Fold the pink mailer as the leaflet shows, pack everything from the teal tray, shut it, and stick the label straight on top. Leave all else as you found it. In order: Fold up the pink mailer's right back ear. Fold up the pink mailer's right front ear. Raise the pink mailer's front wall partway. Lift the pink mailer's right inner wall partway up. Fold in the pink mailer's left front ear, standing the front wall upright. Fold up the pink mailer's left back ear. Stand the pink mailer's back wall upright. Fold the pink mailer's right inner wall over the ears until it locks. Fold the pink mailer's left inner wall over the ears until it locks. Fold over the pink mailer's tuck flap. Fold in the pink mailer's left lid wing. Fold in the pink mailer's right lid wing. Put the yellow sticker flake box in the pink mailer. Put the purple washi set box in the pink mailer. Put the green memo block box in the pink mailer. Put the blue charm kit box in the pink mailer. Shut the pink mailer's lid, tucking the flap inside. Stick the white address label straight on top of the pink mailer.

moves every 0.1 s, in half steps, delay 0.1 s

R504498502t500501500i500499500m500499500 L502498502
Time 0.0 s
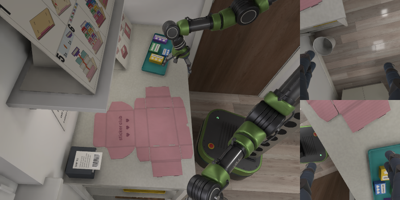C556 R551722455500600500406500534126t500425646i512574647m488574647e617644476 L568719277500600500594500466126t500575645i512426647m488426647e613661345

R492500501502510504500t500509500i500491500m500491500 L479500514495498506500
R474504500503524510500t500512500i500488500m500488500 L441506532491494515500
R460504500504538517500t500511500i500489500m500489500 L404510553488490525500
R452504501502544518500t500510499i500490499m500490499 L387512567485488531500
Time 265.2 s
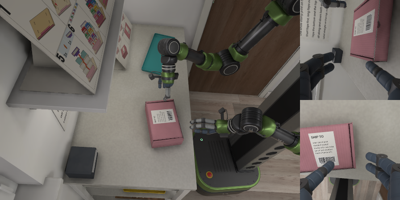C556 R531714406497600499483500599059t500461646i512538647m488538647e607692440 L565712358411544515545589508060t500539645i512463647m488462647e688692327

done
